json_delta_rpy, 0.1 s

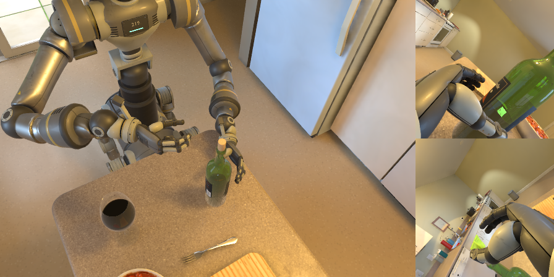R 641 -68 396, 14 99 0, 99 -14 0, 36, tips 12 15 105, 20 64 105, 5 64 105, -8 34 55, -18 33 50. L 655 68 110, 50 -87 -2, -87 -50 -7, 81, tips 12 10 103, 17 -86 105, 3 -85 106, -11 -86 103, -24 -82 89. Camera 1110 -290 1080, -50 31 -81, 49 87 3

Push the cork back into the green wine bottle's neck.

{"right": {"position": {"x": 0.0, "y": -2.3, "z": 0.4}}, "left": {"position": {"x": -8.0, "y": 14.1, "z": 3.6}, "ring": {"ring_x": 0.0, "ring_y": -1.1, "ring_z": -0.4}, "little": {"little_x": 0.0, "little_y": -1.1, "little_z": -0.6}}}
